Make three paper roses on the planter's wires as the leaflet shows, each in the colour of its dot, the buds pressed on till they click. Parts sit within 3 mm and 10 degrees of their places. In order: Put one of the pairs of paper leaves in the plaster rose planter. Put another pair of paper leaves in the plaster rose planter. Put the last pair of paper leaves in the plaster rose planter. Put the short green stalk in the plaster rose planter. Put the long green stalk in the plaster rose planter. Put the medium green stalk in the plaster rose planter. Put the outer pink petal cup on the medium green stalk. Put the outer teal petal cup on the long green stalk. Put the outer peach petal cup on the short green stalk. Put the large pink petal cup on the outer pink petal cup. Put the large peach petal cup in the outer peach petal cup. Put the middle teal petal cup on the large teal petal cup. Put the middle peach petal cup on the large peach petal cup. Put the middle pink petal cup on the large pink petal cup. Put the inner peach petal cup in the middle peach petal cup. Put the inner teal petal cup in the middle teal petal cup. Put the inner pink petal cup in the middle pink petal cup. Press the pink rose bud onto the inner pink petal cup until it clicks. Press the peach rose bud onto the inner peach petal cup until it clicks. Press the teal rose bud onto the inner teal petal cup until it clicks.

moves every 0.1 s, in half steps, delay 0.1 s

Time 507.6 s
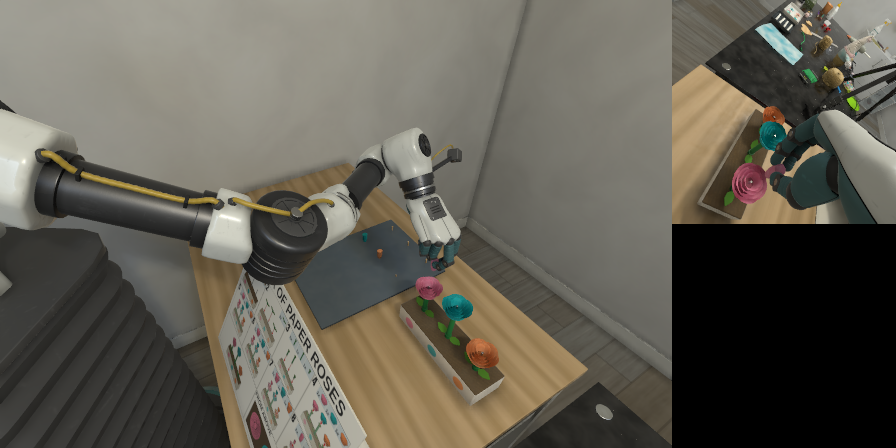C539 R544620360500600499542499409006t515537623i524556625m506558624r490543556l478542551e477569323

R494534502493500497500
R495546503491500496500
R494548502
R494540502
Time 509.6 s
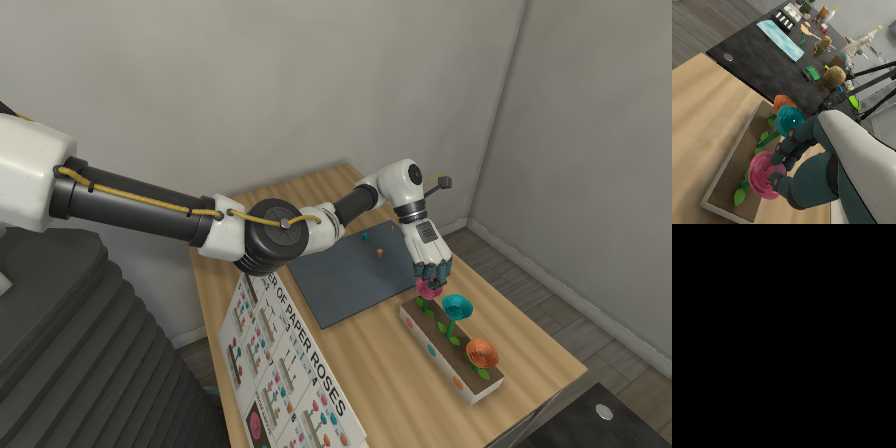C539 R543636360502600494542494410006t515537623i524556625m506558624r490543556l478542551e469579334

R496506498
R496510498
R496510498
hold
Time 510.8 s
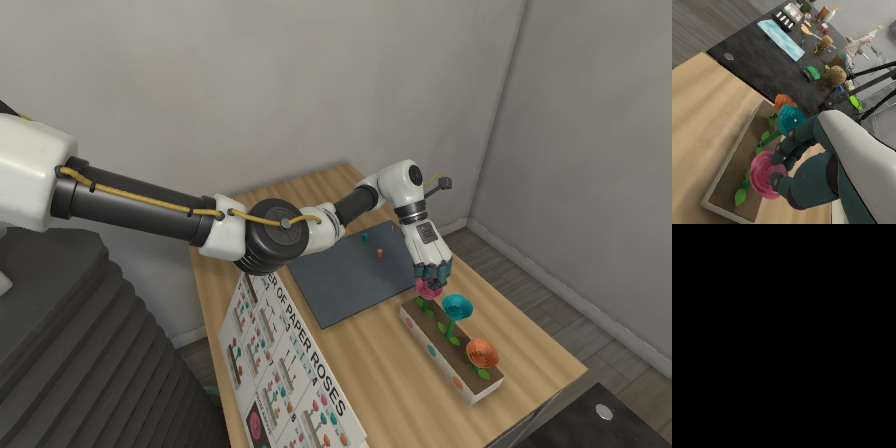C539 R544636361502600494542494410006t515537623i524556625m506558624r490543556l478542551e468579335

hold
Rt501510497i499494498m500495498
Rt500500499i500499500m500499500
Rt500498500i500502500m500502500
Rt500496500i500504500m500504500
Rt500493500i500509500m500508500r500499502l500499501
Rt500493500i500509500r500498505l500500503
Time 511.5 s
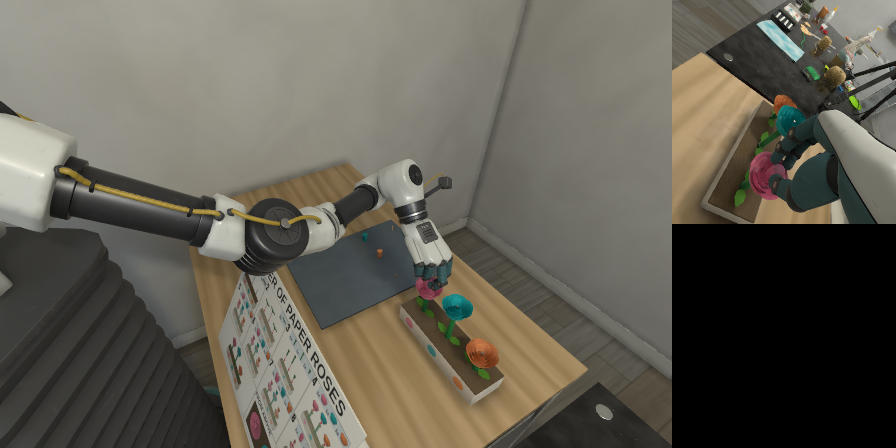C539 R544636360502600494542493410012t515533624i524559625m506561624r490543556l478542551e468579335

R494496499t500495501r500499504l500499504
Ri500502500r500497504l501497504
R496492498r500498504l501498505
R496484498
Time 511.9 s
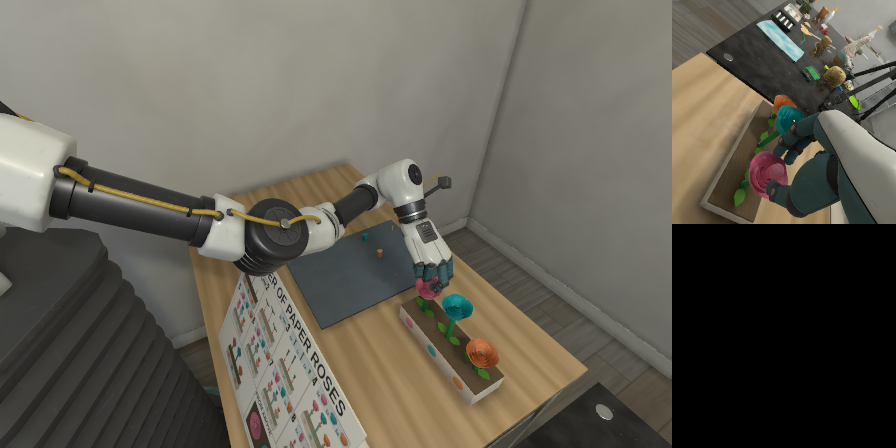C539 R543636360502600494542493410026t515526624i524567625m506567625r490541561l478540555e468579334

R496478500500498500500r500500502
R493476504500492500500r500500502l500500501
R491476513500480500500
R487478525500468500500
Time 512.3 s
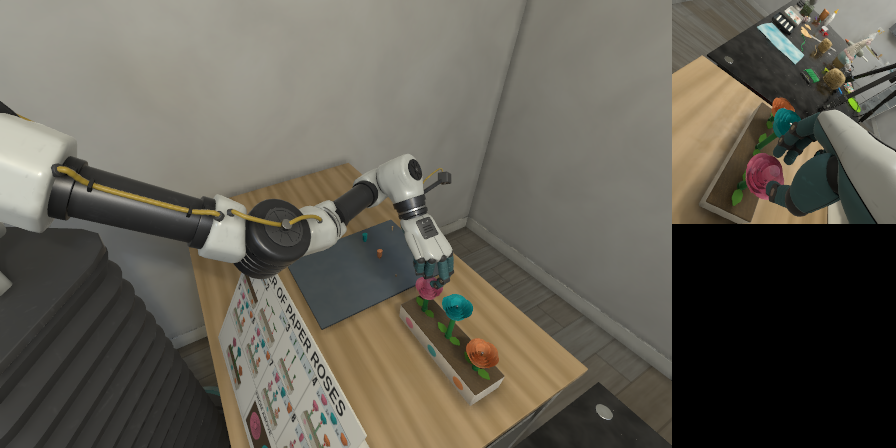C539 R543633361502600494544493411026t515526625i524567625m506567625r490540565l478539559e470579332

R482484535501456502500m500500501r500501501
R479488542503446501500
R479490546503440501500
R479494546501440502500
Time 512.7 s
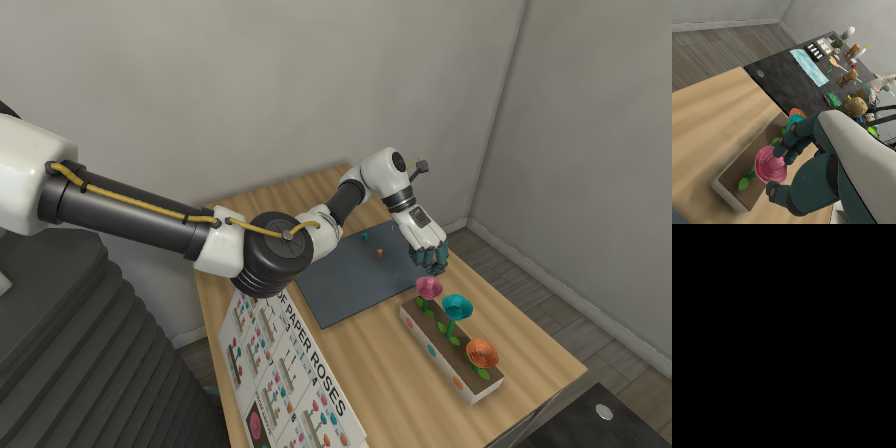C539 R540630368504600495569494428026t515526625i524567625m506567626r490540566l478539559e471578323

R481496548501440502500
R479498549501440502500
R479500549501440502500
R481502548501440502500
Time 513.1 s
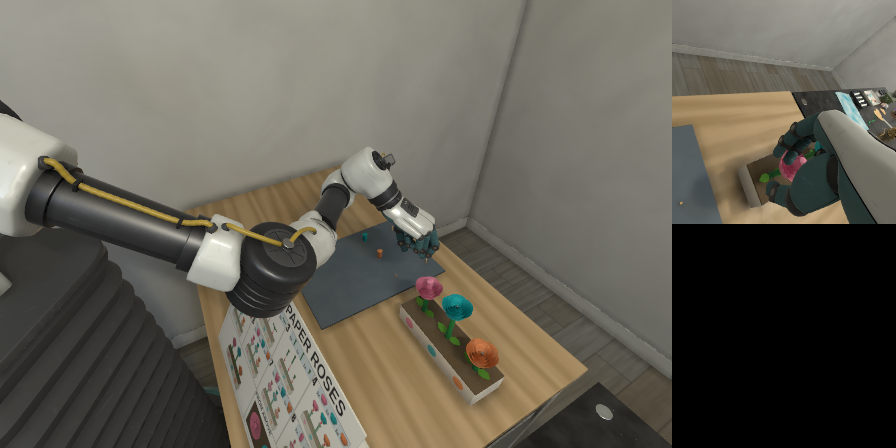C539 R537630378504600497593495465026t515526625i524567625m506567626r490540566l478539559e473576315

R481504548502440503500
R481506548502440503500
R481508548501440502500
R481510548501438502500
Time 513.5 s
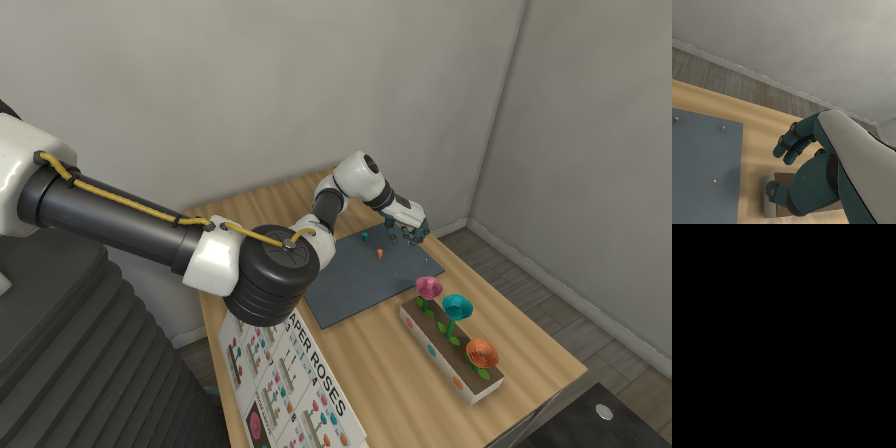C539 R533631388503600499600497507026t515526625i524567625m506567626r490540566l478539559e474574311

R481512548501440502500
R481514548501440502500
R481520548501440502500
R481524548500440500500
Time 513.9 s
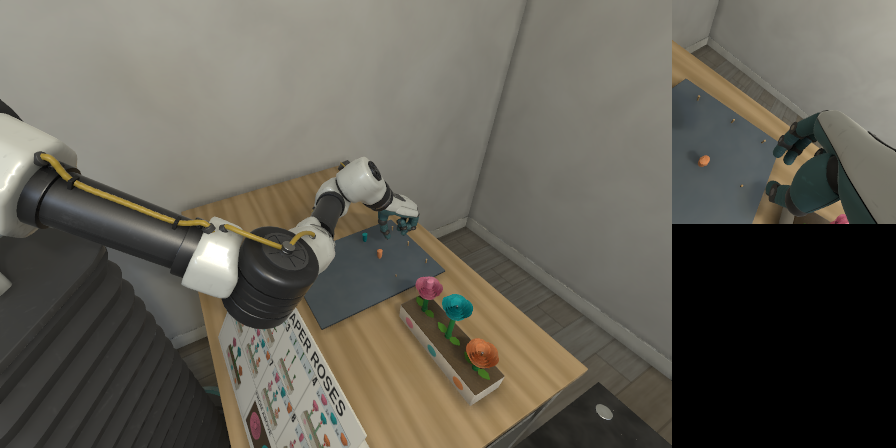C539 R529634398501600500587499550026t515526625i524567625m506567626r490540566l478539559e474575312

R481530548500442500500
R482536547498442501500
R485546543498446501500
R486558537500452500500
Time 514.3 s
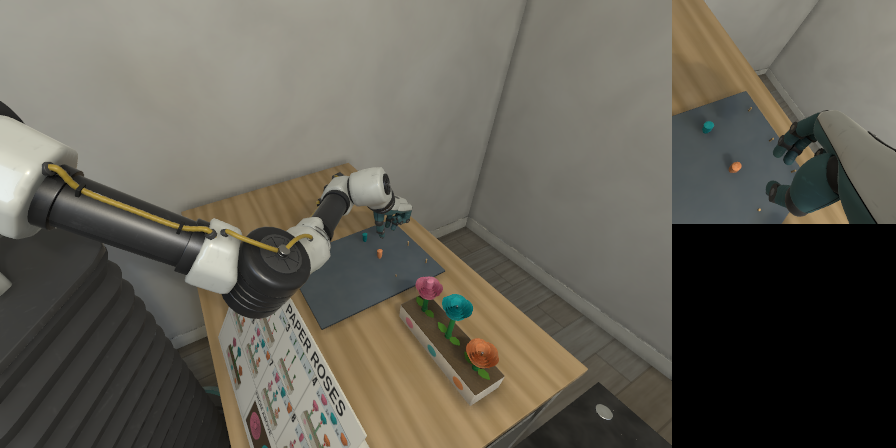C539 R526641408500600500558500581026t515526625i524567625m506567626r490540566l478539559e469581320

R487560527500464500500
R490548514499480498500
R493532504501492497500
R496520498
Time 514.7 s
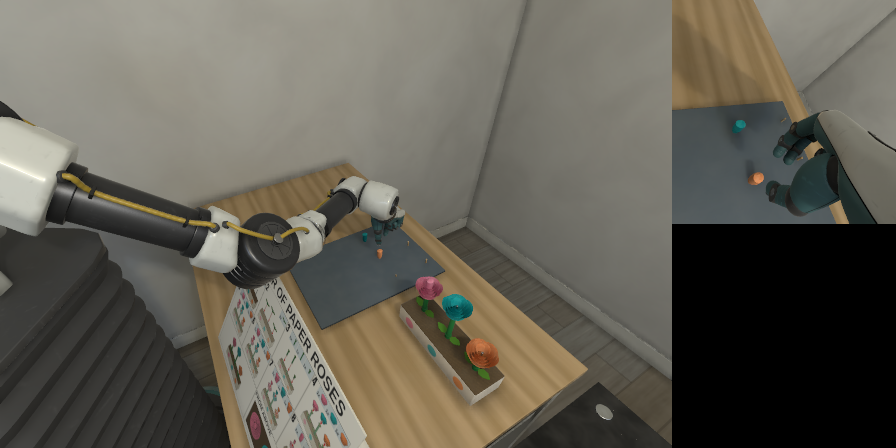C539 R523653415499600500535500594026t515526625i524567625m506567626r490540566l478539559e464585334

R496510498
R498502497
hold
hold
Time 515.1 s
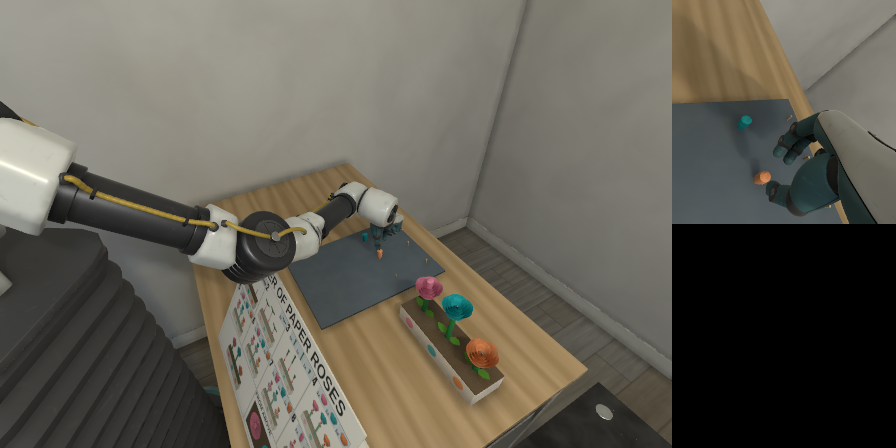C539 R523657415500600500534500594026t515526625i524567625m506567626r490540566l478539559e463586336

hold
hold
hold
R499494498
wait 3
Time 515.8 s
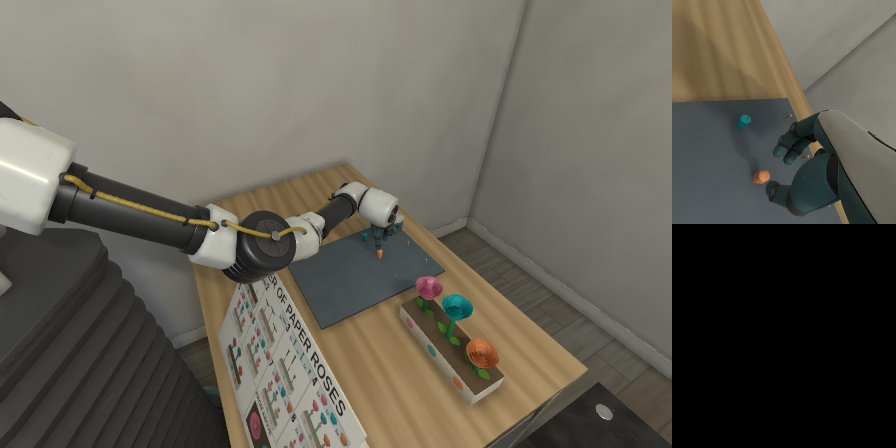C539 R524657415500600500534500594026t515526625i524567625m506567626r490540566l478539559e463586336

R496506498
R496520498
R494530499
R494532499
R494524499
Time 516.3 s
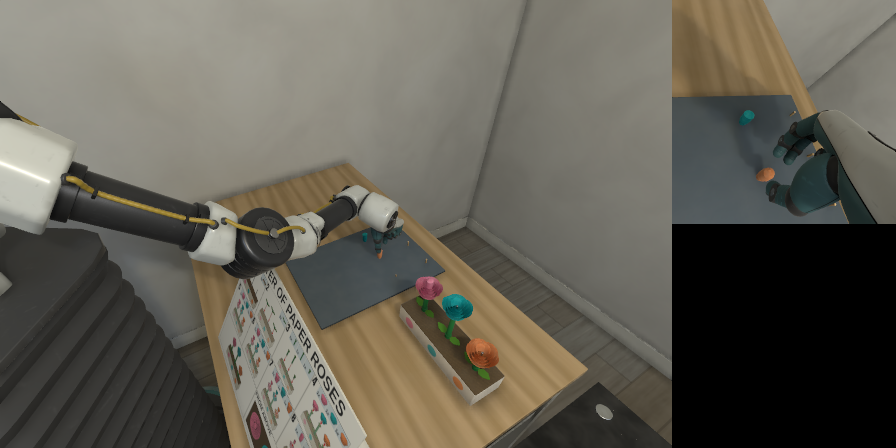C539 R524660415500600500534500594026t515526625i524567625m506567626r490540566l478539559e461586340

R494514499
hold
hold
hold
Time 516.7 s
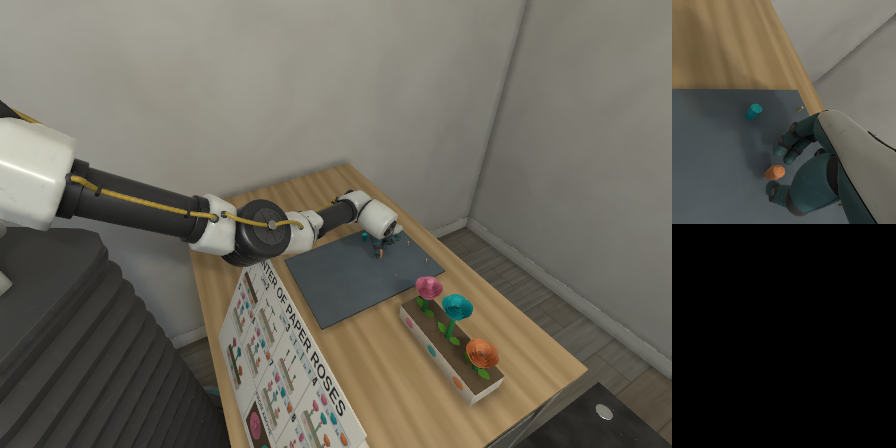C539 R523666415500600500534500594026t515526625i524567625m506567626r490540566l478539559e460585344

hold
Rt500506500i500496500m500494500
hold
Rt500505500i499495500m500494499
Rt500505500i500495500m500494499
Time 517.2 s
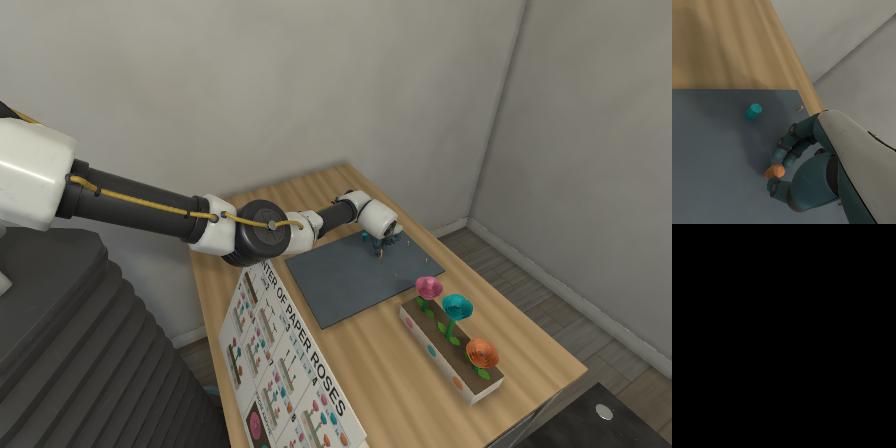C539 R523666415500600500534500594017t515531625i524564625m506562626r490540566l478539559e460585344

Rt500505500i500495500m500495500
Rt500505500i500495500m500496500
Rt500504499i499499500m500499499
Rt501511496i499496498m500495497r500500498l501500499
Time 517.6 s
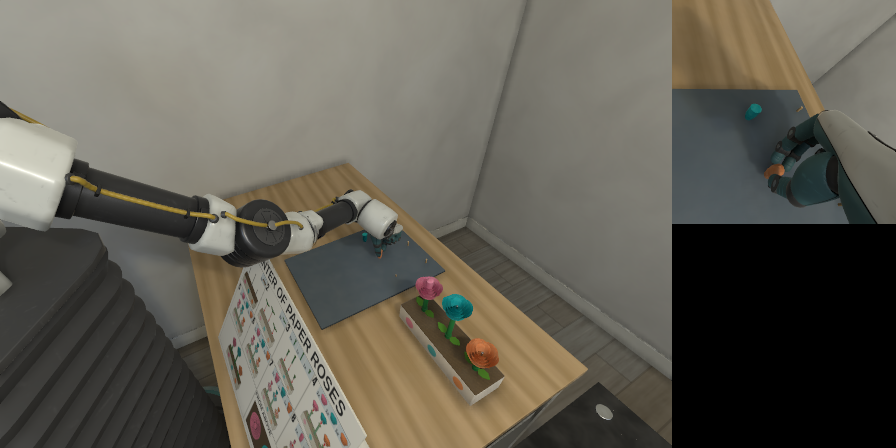C539 R523666415500600500534500594009t515534625i524559626m506558626r490540566l478539559e460585344

Rt501515494i499495497m499493496r500500497l501501497
Ri499494498r500500497
Rt501514495i499493498r500500497l501500497
Ri498492497r500500497l500500498
